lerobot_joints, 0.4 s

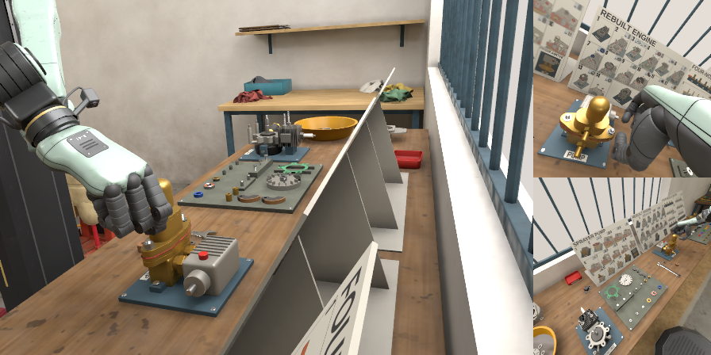R joints 51 33 84 28 -88 -29, 582 -424 110, 6 13 -99, 98 -22 3, 10, tips 22 36 129, 24 77 131, 8 52 89, -14 48 79. Torso joints 640. Base. Camera 936 -872 363, -32 89 -32, 95 31 -7
{"j1.pos": 50.7, "j2.pos": 32.9, "j3.pos": 83.6, "j4.pos": 28.1, "j5.pos": -88.0, "j6.pos": -29.2, "grip.pos": 9, "thumb_x.pos": 21.9, "thumb_y.pos": 35.6, "thumb_z.pos": 128.7, "index_x.pos": 23.9, "index_y.pos": 77.3, "index_z.pos": 130.6, "middle_x.pos": 7.6, "middle_y.pos": 52.5, "middle_z.pos": 88.6, "ring_x.pos": -13.8, "ring_y.pos": 48.4, "ring_z.pos": 78.8, "t1.pos": 639.6, "forward.pos": 0.0, "left.pos": 0.0, "turn_left.pos": 0.0}

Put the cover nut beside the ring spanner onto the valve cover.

{"j1.pos": 51.4, "j2.pos": 34.3, "j3.pos": 81.7, "j4.pos": 30.1, "j5.pos": -89.5, "j6.pos": -32.8, "grip.pos": 9, "thumb_x.pos": 21.6, "thumb_y.pos": 35.0, "thumb_z.pos": 128.6, "index_x.pos": 23.9, "index_y.pos": 77.3, "index_z.pos": 130.5, "middle_x.pos": 7.6, "middle_y.pos": 52.5, "middle_z.pos": 89.1, "ring_x.pos": -13.8, "ring_y.pos": 48.6, "ring_z.pos": 79.0, "t1.pos": 639.6, "forward.pos": 0.0, "left.pos": 0.0, "turn_left.pos": 0.0}
